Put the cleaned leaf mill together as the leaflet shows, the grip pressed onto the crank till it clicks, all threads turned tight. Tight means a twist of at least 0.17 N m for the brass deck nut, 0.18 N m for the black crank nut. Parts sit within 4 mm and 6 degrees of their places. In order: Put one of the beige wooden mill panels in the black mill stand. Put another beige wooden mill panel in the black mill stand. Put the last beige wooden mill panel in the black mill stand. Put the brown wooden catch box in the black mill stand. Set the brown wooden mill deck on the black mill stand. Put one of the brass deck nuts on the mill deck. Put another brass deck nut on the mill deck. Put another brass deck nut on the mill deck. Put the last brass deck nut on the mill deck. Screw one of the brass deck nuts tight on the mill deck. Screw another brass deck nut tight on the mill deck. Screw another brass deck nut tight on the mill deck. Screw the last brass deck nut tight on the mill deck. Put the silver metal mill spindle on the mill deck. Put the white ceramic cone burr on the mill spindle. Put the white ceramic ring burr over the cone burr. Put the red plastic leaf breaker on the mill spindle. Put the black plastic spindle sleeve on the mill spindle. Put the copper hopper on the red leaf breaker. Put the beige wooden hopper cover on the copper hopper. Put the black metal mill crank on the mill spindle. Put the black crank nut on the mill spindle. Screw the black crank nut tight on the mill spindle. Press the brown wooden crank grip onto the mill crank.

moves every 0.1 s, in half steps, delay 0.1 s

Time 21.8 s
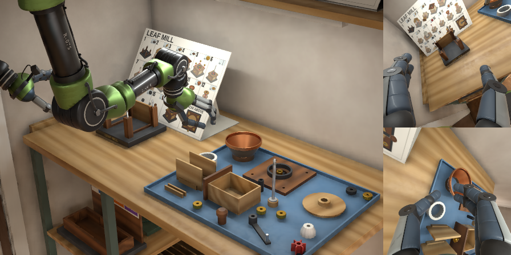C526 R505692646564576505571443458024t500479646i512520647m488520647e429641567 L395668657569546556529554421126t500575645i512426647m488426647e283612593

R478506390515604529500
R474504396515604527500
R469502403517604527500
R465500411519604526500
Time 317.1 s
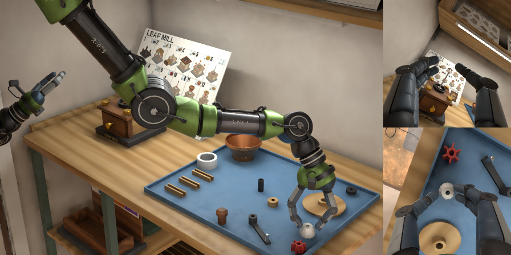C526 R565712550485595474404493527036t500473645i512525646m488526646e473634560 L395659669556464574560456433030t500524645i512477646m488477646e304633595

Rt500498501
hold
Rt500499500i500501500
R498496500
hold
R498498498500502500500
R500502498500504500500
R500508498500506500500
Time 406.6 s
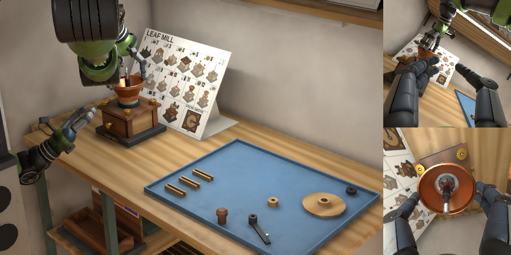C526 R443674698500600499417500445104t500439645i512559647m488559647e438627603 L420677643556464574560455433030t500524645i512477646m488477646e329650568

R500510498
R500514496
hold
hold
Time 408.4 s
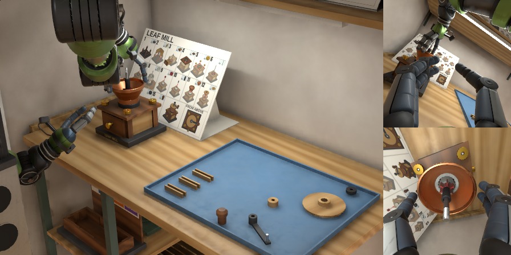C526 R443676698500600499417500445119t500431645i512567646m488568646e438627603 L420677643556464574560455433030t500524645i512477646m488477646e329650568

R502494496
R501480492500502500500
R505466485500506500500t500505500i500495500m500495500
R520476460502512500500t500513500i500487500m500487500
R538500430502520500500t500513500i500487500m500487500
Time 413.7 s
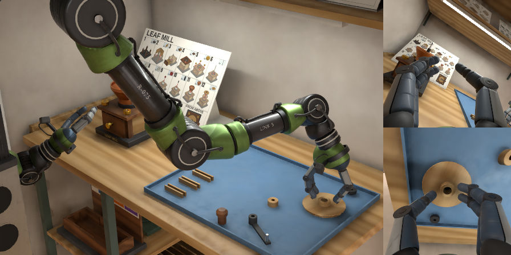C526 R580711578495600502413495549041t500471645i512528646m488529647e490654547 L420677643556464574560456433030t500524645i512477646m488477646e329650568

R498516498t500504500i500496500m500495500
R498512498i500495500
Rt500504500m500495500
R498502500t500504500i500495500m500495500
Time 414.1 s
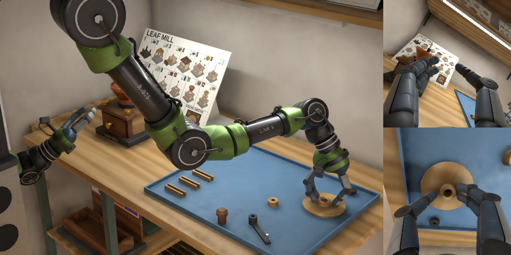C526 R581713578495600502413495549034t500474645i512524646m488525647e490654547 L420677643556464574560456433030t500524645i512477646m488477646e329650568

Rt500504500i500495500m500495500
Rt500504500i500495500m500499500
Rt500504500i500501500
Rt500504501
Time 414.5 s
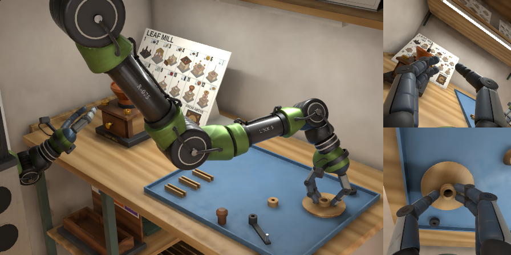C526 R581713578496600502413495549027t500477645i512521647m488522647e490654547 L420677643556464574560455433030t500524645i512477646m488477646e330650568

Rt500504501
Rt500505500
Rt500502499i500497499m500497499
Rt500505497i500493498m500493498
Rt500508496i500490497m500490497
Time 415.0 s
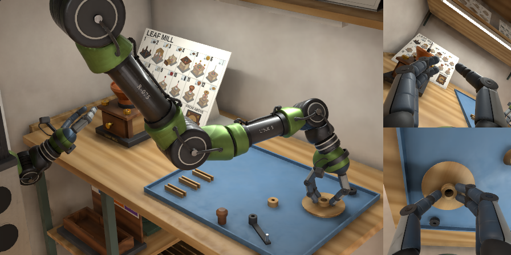C526 R581713578496600502413495549024t500481645i512522646m488522647e490654547 L420677643556464574560455433030t500524645i512477646m488477646e330650568

Rt500509496m500490497
Rt500509497
Rm500492498
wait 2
R496480500
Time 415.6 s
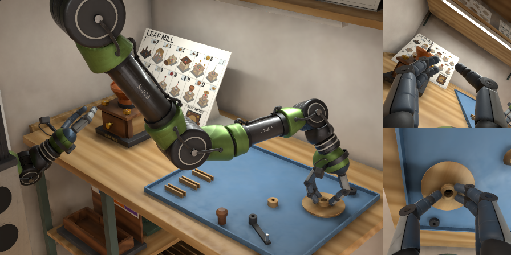C526 R581713578495600502413495549022t500482644i512521646m488521646e490654547 L420677643556464574560455433030t500524645i512477646m488477646e330650568

R491460507500498500500
R469444533500492500500
R442442564500484500500
R412444591500478500500
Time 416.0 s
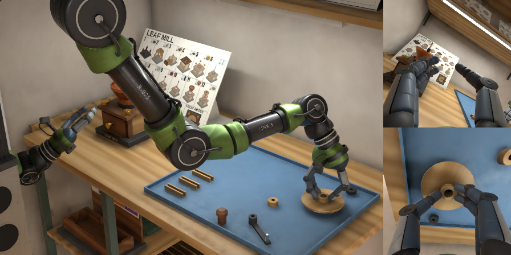C526 R578708580495600502412495547022t500482644i512521646m488520646e488655548 L420677643556464574560456433030t500524645i512477646m488477646e329650568

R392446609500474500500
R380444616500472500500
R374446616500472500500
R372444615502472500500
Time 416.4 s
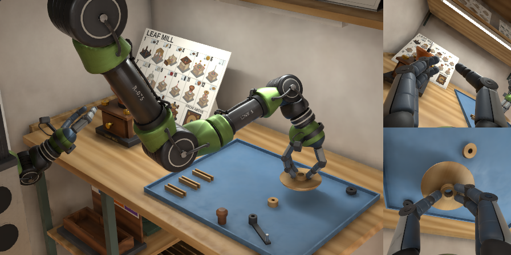C526 R563700597496600501406496535022t500482644i512521646m488520646e479658552 L420677643556464574560455433030t500524645i512477646m488477646e329650568

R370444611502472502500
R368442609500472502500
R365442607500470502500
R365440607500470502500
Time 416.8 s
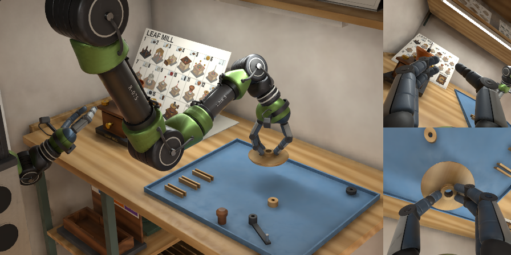C526 R543691614496600501402496520014t500486643i512517645m488517645e472659556 L420677643556463574560455433030t500524645i512477646m488477646e329650568

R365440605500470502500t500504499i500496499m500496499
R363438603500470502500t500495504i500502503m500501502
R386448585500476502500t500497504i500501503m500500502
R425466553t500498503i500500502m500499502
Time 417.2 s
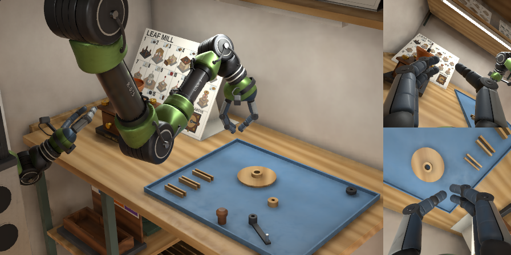C526 R520681633495600500400495502010t500487645i512515646m488514646e467657563 L420677643556464574560455433030t500524645i512477646m488477646e330650568

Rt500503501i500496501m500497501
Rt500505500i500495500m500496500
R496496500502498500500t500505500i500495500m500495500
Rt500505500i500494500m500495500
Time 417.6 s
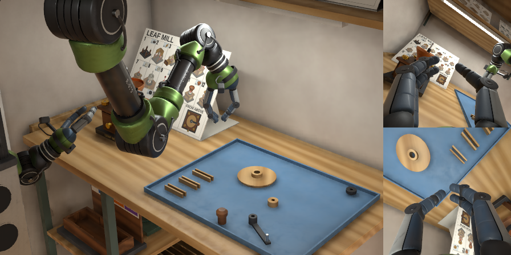C526 R515679636495600500400495500004t500491645i512511647m488511647e466657565 L420677643556464574560455433030t500524645i512477646m488477646e330650568

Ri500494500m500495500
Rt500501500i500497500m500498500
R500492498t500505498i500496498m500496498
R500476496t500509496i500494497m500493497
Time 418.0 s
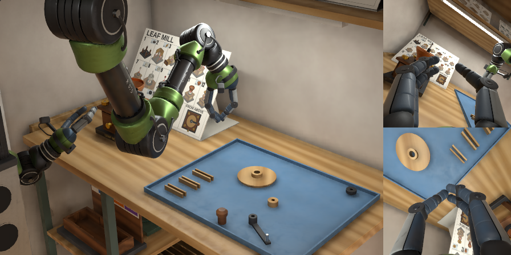C526 R515679636495600500400495499000t500494646i512506647m488506647e466657564 L420677643556464574560455433030t500524645i512477646m488477646e330650568

R509476487500504500500t500508496i500495497m500495497
R524506474502508500500t500496500i500505500m500505500
R544546458504514500500t500481501i500517501m500517501
R565580448504520500500t500477501i500522501m500522501
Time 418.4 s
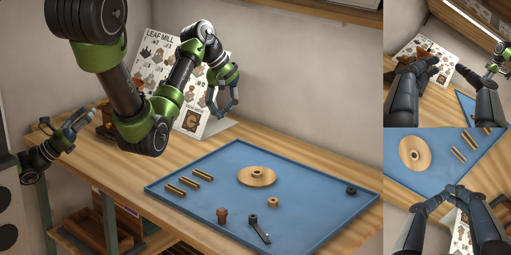C526 R517677634495600501400495501000t500495644i512507646m488507646e467657563 L420677643556464574560455433030t500524645i512477646m488477646e330650568

R583596438504524500500t500479501i500518501m500518501
R596598431502526500500
R596594429500526500500
R586584430498524500500m500502500
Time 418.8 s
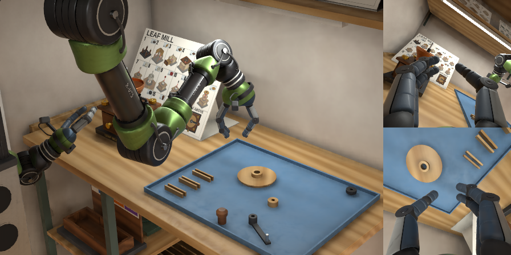C526 R530692625495600503401495514038t500472646i512527647m488527647e469659557 L420677643556464574560455433030t500524645i512477646m488477646e330650568

R567576439496520500500
R542568458
R520556476498508500500
R507536489
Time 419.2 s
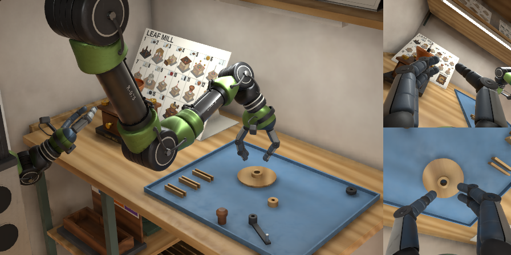C526 R540704616494600502403494523040t500471646i512528647m488528647e471659554 L420677643556464574560455433030t500524645i512477646m488477646e329650568

hold
R500506498
hold
hold
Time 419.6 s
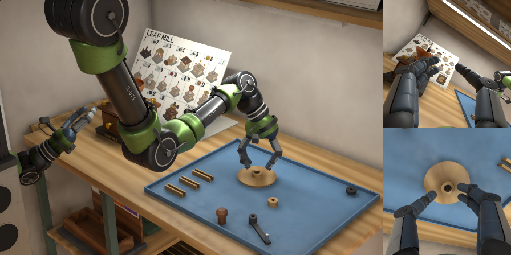C526 R541707616494600501403494525040t500471646i512528647m488528647e471659554 L420677643556464574560455433030t500524645i512477646m488477646e330650568

R496506498500500498500
R496512498
R496514498
R498514498
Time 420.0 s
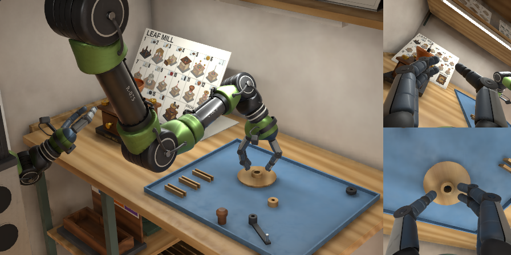C526 R541709616495600501403495525040t500471646i512528647m488528647e471660554 L420677643556464574560455433030t500524645i512477646m488477646e330650568

R498516498
R498522498
R500522498
R500520498
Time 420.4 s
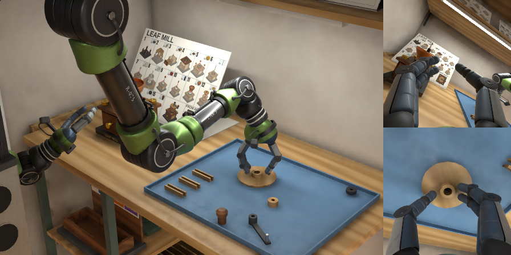C526 R540712616495600501403495525040t500471646i512528647m488528647e470660554 L420677643556464574560455433030t500524645i512477646m488477646e330650568

R500514498
hold
hold
hold
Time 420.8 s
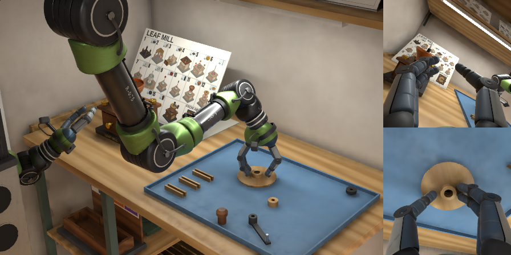C526 R541713616496600501403496525039t500472645i512528647m488528647e470660554 L420677643556463574560455433030t500524645i512477646m488477646e330650568

hold
R498504498500500500500
R496502498500500498500t500503501i500495500m500495500
Rt500504501i500494500
Rt500504500i500494500m500495500
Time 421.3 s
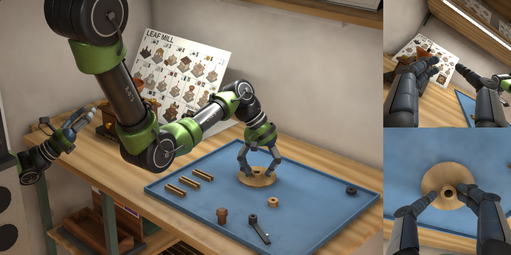C526 R541713616497600501403497525035t500473646i512524647m488525647e470660553 L420677643556463574560455433030t500524645i512477646m488477646e330650568

Rt500506500i500494500m500494500
Rt500506500i500499500m500498500
Rm500500499
Rt500506499i500500499
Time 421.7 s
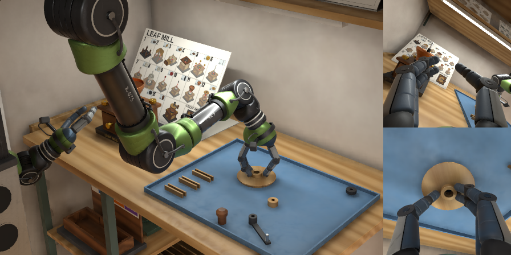C526 R541713616498600501403497525027t500479646i512522647m488523646e470660553 L420677643556464574560455433030t500524645i512477646m488477646e330650568

Rt500506500
hold
Rt500501499i500497499m500498499
R498502500t500505498i500492498m500493499
Rt500510496i500488497m500489498
Rt500511496i500488497
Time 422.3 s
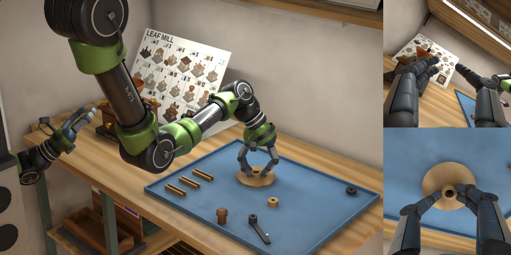C526 R540713616497600501403497525022t500482645i512521646m488522646e470660553 L420677643556464574560455433030t500524645i512477646m488477646e330650568

Rt500511496m500490497
hold
Rt500511496
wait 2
R500494498
R500488498
R500480498
R498474500t500507498i500493498m500493498
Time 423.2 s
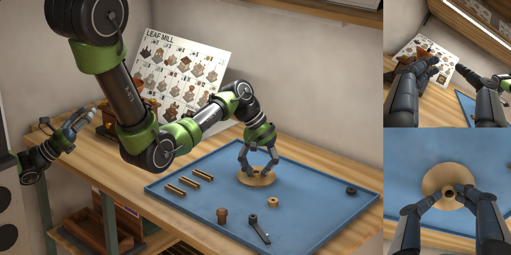C526 R541713616497600501403497525022t500482645i512520646m488522646e470660553 L420677643556464574560455433030t500524645i512477646m488477646e330650568

R498472498
R498474498
R498478498t500508497
R500484500
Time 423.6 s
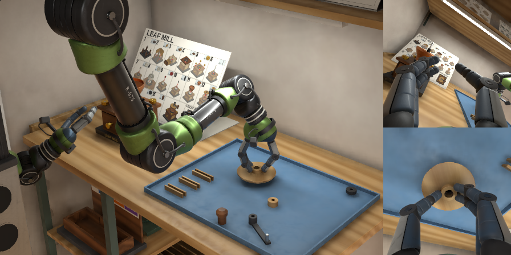C526 R541709616497600501403497525023t500482645i512520646m488522646e470660554 L420677643556464574560455433030t500524645i512477646m488477646e329650568

hold
R498494498
R498496498
hold
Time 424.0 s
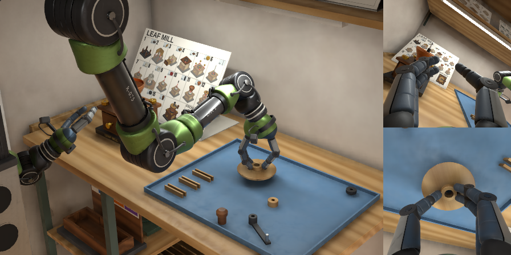C526 R541707616497600501403497525023t500482645i512520646m488522646e470660554 L420677643556464574560455433030t500524645i512477646m488477646e330650568

hold
R487494509500496500500
R472490523500492500500
R448484543500488500500
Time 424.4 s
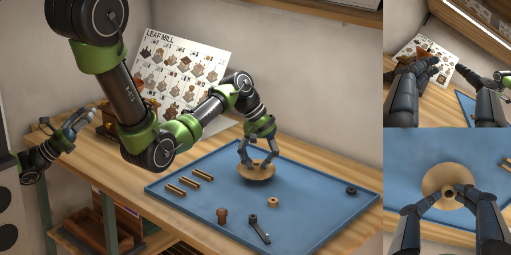C526 R539707617497600501403497523023t500482645i512520646m488522646e470660554 L420677643556464574560455433030t500524645i512477646m488477646e330650568

R427480561500482500500
R407474579500478500500
R396470588500474500500
R394470590500474500500
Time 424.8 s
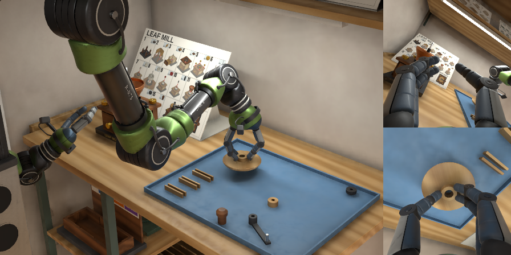C526 R527703628497600500401497513023t500482645i512520646m488522646e466660557 L420677643556464574560455433030t500524645i512477646m488477646e329650568

R401472582500476500500
R422478566500480502500
R442484548500486502500
R464490527500490502500
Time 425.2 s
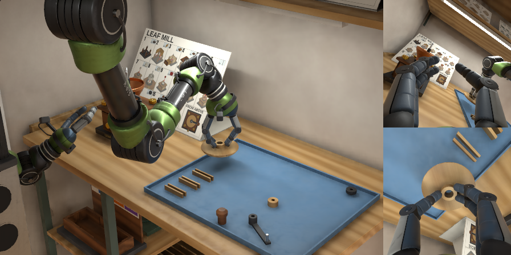C526 R514700640497600500400497501023t500482645i512520646m488522646e463658562 L420677643556464574560455433030t500524645i512477646m488477646e329650568

R481494514
hold
hold
hold
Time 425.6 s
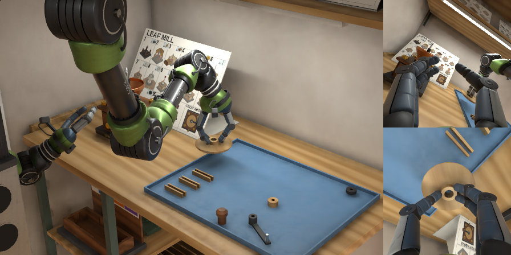C526 R511699642497600500400496499023t500482645i512520646m488522646e463658563 L420677643556464574560455433030t500524645i512477646m488477646e330650568

hold
R485480515502498500500
R467460535502496500500
R443432560502490498500
R423414576500486498500
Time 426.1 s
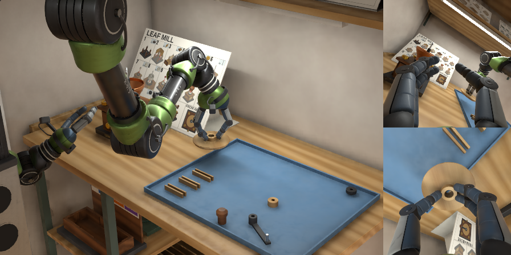C526 R508695646497600500400497497023t500482645i512520646m488522646e462657566 L420677643556464574560455433030t500524645i512477646m488477646e330650568

R404400585500482498500
R392392589502480500500
R384392587502478500500
R379392584502476500500
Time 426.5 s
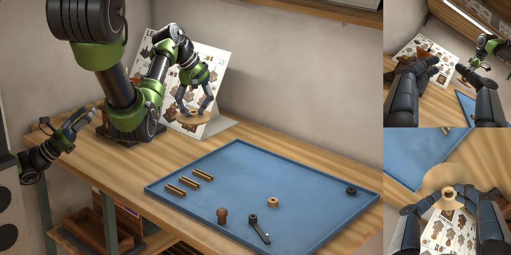C526 R492679660498600500401498487023t500482645i512520646m488522646e459651577 L420677643556464574560455433030t500524645i512477646m488477646e329650568

R377394582500476500500
R373396582500476502500
R371400582500476502500
R369406585500474502500
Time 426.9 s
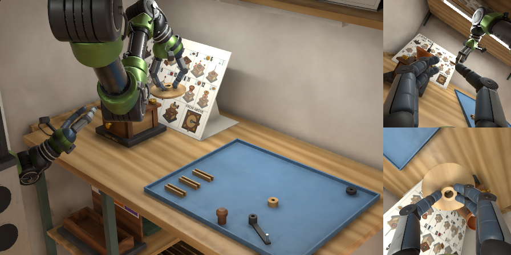C526 R473663673498600500403498474022t500482645i512519646m488522646e452642590 L420677643556464574560455433030t500524645i512477646m488477646e329650568

R370412589500474500500
R372420594500474500500i500496499m500492498
R383440599500476500500
R401464598500478502500t500509497i500495498m500491497
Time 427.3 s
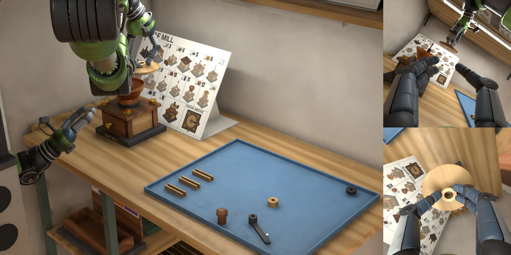C526 R453651688498600499408498461022t500482645i512519646m488523646e443629602 L420677643556464574560455433030t500524645i512477646m488477646e329650568

R431498575500482502500t500510497i500494498m500490497
R460524546t500511496i500493498m500489496
R482530520502494502500
hold
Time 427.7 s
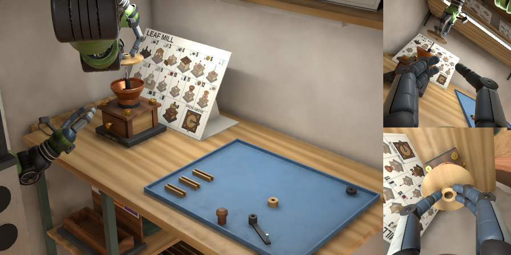C526 R444652698497600498411497454021t500482645i512518646m488522646e439619608 L420677643556464574560455433030t500524645i512477646m488477646e329650568

hold
R500502498
hold
hold
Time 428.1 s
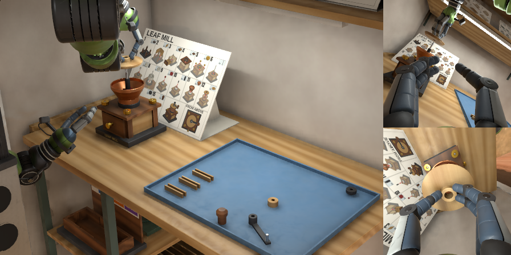C526 R444654698497600499411497454021t500482645i512518646m488522646e439620608 L420677643556464574560455433030t500524645i512477646m488477646e329650568

R503506494502500500500
R505510489504500500500
R503514490
R501514492
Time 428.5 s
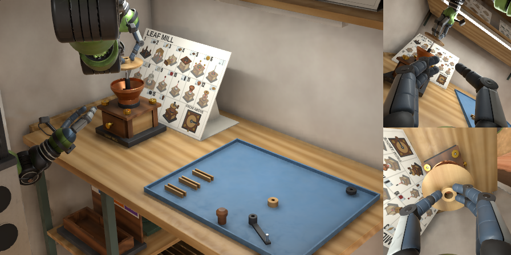C526 R444655698497600500411498454021t500482645i512518646m488522646e439622607 L420677643556464574560455433030t500524645i512477646m488477646e329650568

R500528496
R500544496
R500558496
R502562496
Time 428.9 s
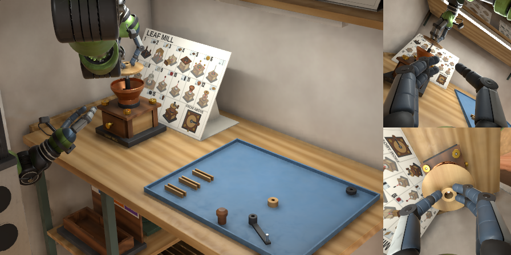C526 R444661698497600500411498454021t500482645i512518646m488522646e439624605 L420677643556464574560455433030t500524645i512477646m488477646e329650568

R502552496
R502540496
R500524496
hold
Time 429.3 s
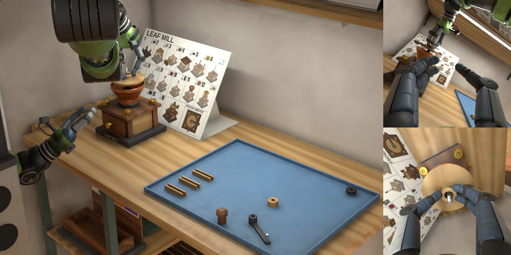C526 R444669697497600500411498454021t500482645i512518646m488522646e439626604 L420677643556464574560455433030t500524645i512477646m488477646e329650568

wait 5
R502498496
hold
hold
R502496496
hold
